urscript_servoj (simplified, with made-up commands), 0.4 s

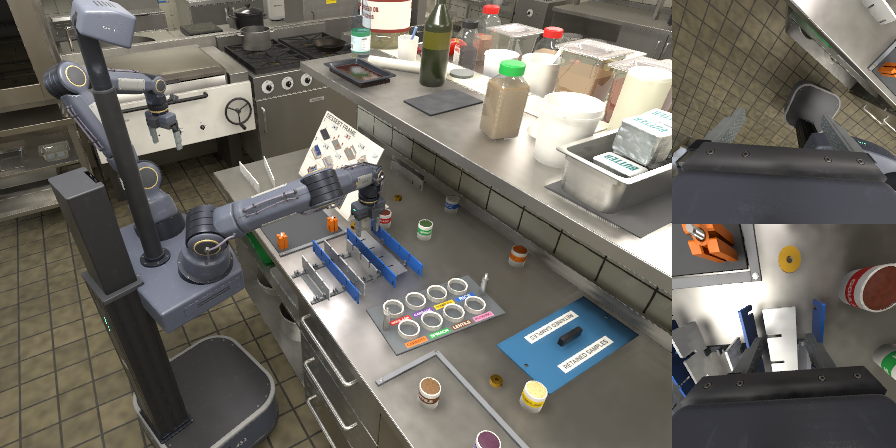R joints 33 57 40 69 -57 70 -60, 582 -326 61, 0 1 -100, 97 -25 0, 61. L joints 2 -15 -23 115 -25 71 -1, 259 401 254, 1 0 -100, 29 -96 0, 110. Torso joints 578. Base. Camera -381 -1156 1009, 57 58 -59, 71 -70 0
right: servoj([0.5696, 0.9927, 0.6926, 1.2067, -0.9897, 1.2233, -1.0387])
right: rq_move(114)
left: servoj([0.0379, -0.2562, -0.3952, 2.0111, -0.4368, 1.2388, -0.0190])
left: rq_move(0)
set_torso([0.578])
set_base([0.000, 0.000, 0.0000])

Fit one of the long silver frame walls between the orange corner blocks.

right: servoj([0.5717, 1.0183, 0.6762, 1.2068, -1.0025, 1.1931, -1.0340])
set_base([0.000, 0.000, -0.0002])
